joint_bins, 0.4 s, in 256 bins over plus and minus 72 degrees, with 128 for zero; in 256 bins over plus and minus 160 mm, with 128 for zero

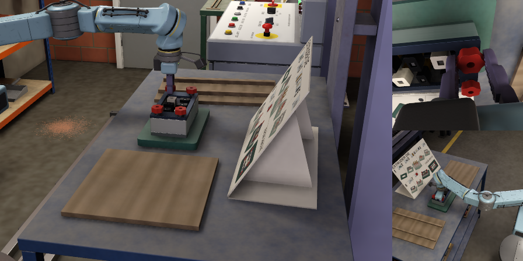R joints -41 86 -92 58 50 115 118, 712 180 98, 0 0 -100, -12 99 0, 29. Torso joints 575. Base. Camera 1025 -1158 615, -16 89 -43, 98 18 0

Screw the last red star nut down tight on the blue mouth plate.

125 135 114 134 134 140 183 0 128 128 128 128
